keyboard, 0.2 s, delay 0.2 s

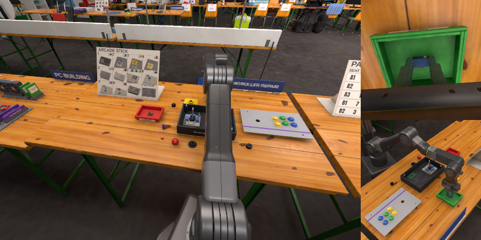R 224 544 849, 0 100 0, 19 0 98, 27. Base. Camera 569, 0 67 74, 100 0 0

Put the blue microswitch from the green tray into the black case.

> a18 r23 s29 q10 x9
